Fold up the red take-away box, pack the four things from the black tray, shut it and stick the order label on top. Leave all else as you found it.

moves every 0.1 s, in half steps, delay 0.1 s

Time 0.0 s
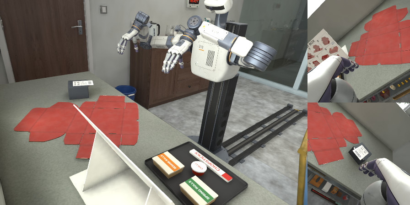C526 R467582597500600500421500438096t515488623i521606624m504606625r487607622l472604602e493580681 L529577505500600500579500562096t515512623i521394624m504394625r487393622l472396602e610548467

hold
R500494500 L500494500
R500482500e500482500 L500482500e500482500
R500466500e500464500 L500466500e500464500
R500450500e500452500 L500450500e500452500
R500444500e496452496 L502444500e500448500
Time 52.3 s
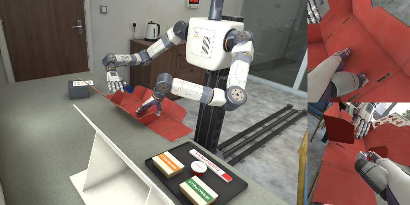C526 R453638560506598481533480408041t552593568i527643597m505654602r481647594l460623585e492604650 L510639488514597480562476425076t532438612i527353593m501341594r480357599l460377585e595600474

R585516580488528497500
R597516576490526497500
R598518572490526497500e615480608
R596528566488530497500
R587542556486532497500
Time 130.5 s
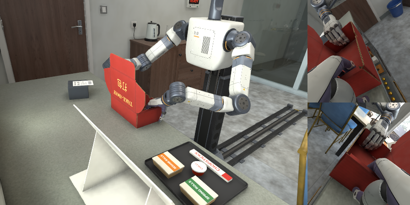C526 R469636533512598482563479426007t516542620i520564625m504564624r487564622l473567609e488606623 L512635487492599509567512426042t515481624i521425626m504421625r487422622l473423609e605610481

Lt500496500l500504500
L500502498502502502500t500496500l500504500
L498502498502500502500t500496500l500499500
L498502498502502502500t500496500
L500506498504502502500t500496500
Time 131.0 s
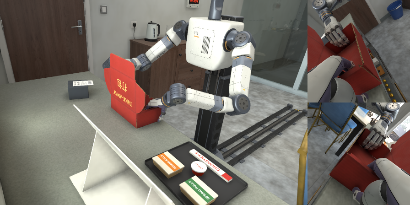C526 R468636533512598482563479426008t516542620i520565625m504564624r487564622l473567609e488606623 L511636487490599511566515426037t515475624i521425626m504420625r487421622l473427609e605611481

L500514498504500504500t500496500
Ri500499500 L502524500506500504500t500496500
L502528500506500504500t500497500
L502530500506500504500t500497500
Ri500498499 Ll500499500
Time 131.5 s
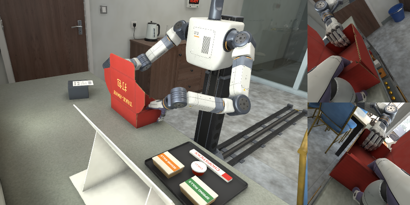C526 R469635533512598482563479426008t516542620i520565625m504565624r487564622l473567609e488606623 L512637486487598514564519426031t515469624i521425626m504420625r487421622l473424609e606612482

L498528502t500505501i500501500
Lt500502500i500504499m500501500r500501500
Lt500498499i500506499m500503499
Lt500494499i500507499r500502500
Lt500495499
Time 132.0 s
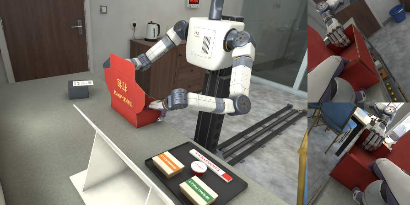C526 R469636533512598482563479426008t516542620i520564624m504565624r487564622l473567609e489606623 L511638486485598515564521426026t516465623i521427625m504421625r487422622l473423609e606612482

hold
Lm500501500r500502500
Ri499498500 Lt500496499
Rt499489504i501502501m500502501r500498500
R496504498502502498500t499493503i501500500m500501501 Lr500502500
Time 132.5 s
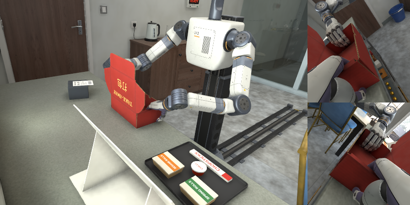C526 R469635533512598482563479426008t516541620i519564625m504565624r487564622l473567609e489606623 L512638486485598514564520426022t516464622i521430625m504424624r488424622l472423609e606612482

R496504498504504496500t499489503i501500500m500500501r500502500
Rt499494502i501499501
Lr500502500
Ri501500500
R498504498500500498500
Lt500494499i500504499m500501500r500502500
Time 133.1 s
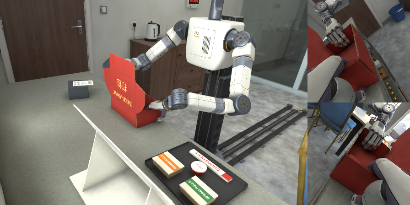C526 R469635533513598484562479424021t515529625i521565626m504565625r487566622l473568609e488606623 L511638486485598514564520426022t516464622i521430625m504424624r488427622l472422609e606612482

Lt501483494i499510497m500504499r500503499
Lt503471487i499517495m500508498r500505499l500502500
Lt504470485i499516495r500505499
R496504500 Lt504471485i500512496m500506499
Lt503472486i500510497m500504500r500504500
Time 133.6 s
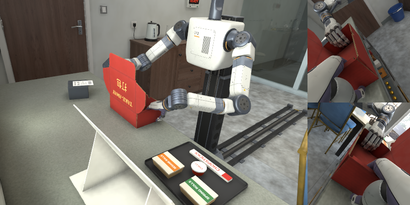C526 R469635532513598484562479424021t515529625i521565625m504565625r487566622l472568609e488606623 L511639486485598513563519425009t516459621i520440622m504431623r488432621l472422609e606612482

L500520502l501503500
Rl500499501 Lr500503500
Lt503472485r500499500
Rl500498500 Lr500497501l501503500
Rl501498500 Lr500496501
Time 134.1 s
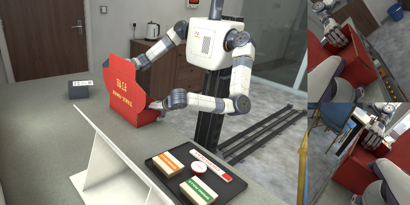C526 R469635533513598484562479424021t515529625i521565625m504565625r487566622l472568610e488605622 L511639486486598513563519425006t517458621i521440623m504435623r488436621l472423609e606612482

Lr501500500l500504500
Li500515493m500508501r500510500
Lm500514493r500515494
Lm500514493r500515494
Rl501499499 Lm500514492r501515493
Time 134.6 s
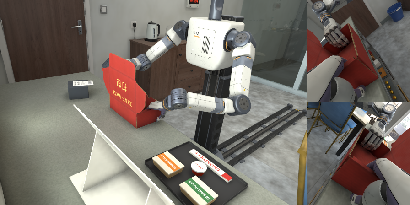C526 R469635533513598484562479424021t515529625i521565625m504565625r487566622l472568610e488605622 L511638486486598513563519424003t517459621i522441623m504440622r487440621l472425609e606612482

Lm501514492r502514493
Rl502499499 Lr502514493
Lr502514493
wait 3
Rl500499500 L500522500510494495500
L500524500513496491500
